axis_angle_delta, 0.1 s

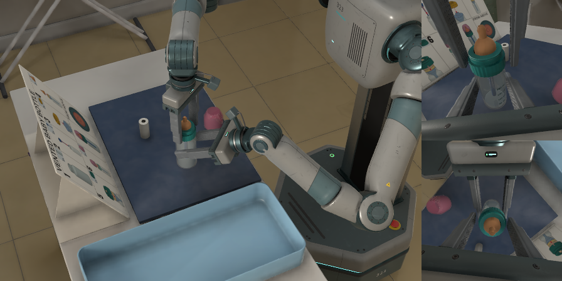R 693 44 145, 0 0 -100, 86 51 0, 70. L 697 41 79, 57 -68 -46, -76 -65 0, 56. Base. Camera 1198 1148 1391, -32 -61 -73, -88 47 -1

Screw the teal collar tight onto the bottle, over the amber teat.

right position: 0.0 0.0 0.0; rotation: 0.00 0.00 1.00 37.0
left position: 0.1 0.1 -0.3; rotation: 0.54 0.42 0.73 0.2; gripper: 4.7
base: 0.0 0.0 0.0
